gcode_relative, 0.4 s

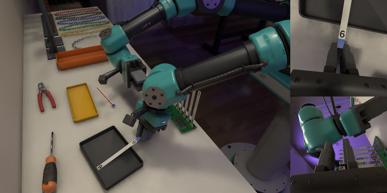R 771 -79 139, -16 99 0, 2 1 -100, 20. L 796 34 27, 32 13 -94, 34 -94 -1, 10. Camera 912 395 517, -23 -72 -66, -95 30 1

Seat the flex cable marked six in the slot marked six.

T2 G91 G1 X-0.6 Y0.0 Z40.0 A1.1 B-3.2 C-0.5 S9.3
